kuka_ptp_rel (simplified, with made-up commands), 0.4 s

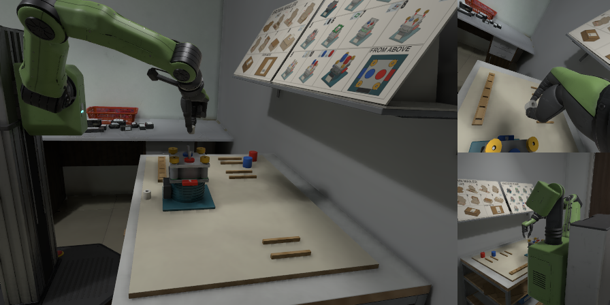R joints -21 130 87 62 92, 486 -334 1013, 3 15 -99, 42 90 15, 6, tips 15 32 124, 15 62 125, 7 45 63, -10 43 56. Torso joints 531. Base. Camera 376 -1136 1193, 26 92 -30, 97 -25 7

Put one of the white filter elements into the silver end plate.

PTP_REL {A1 -0.22, A2 0.24, A3 -0.06, A4 -0.11, A5 0.02}
GRIP(0.0)
SET_base({forward 0.0, left 0.0, turn_left -7.26})
